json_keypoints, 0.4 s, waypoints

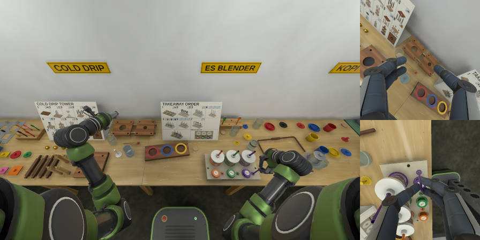R 359 -455 154, -5 0 -100, -100 0 5, 0, tips 0 -7 146, 12 10 147, -12 10 147. L 525 364 364, 63 25 -74, 59 -77 25, 55, tips 0 37 145, 12 -35 147, -12 -35 147. Base. Head 0 52. Camera 108 0 896, 62 0 -78, 0 -100 0
{"right": {"points": [364.8, -455.1, 273.7, 369.1, -454.7, 153.3, 348.9, -454.7, 154.3], "thumb": [0.0, -7.1, 145.5], "index": [11.5, 10.4, 146.8], "middle": [-11.5, 10.0, 146.7]}, "left": {"points": [449.4, 334.4, 452.5, 547.1, 335.2, 373.5, 502.8, 392.6, 354.7], "thumb": [0.0, 36.5, 145.0], "index": [11.5, -35.3, 146.8], "middle": [-11.5, -35.5, 146.6]}, "base": [0.0, 0.0, 0.000], "head": [-0.001, 0.901]}

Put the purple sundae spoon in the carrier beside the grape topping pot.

{"right": {"points": [364.7, -453.4, 264.9, 368.9, -453.7, 144.6, 348.9, -453.7, 145.6], "thumb": [0.0, 0.9, 142.5], "index": [11.5, 1.4, 142.8], "middle": [-11.5, 2.0, 143.7]}, "left": {"points": [449.2, 334.5, 452.6, 547.1, 335.1, 373.6, 502.5, 392.9, 354.7], "thumb": [0.0, 36.7, 145.0], "index": [11.5, -35.7, 146.9], "middle": [-11.5, -35.8, 146.7]}}
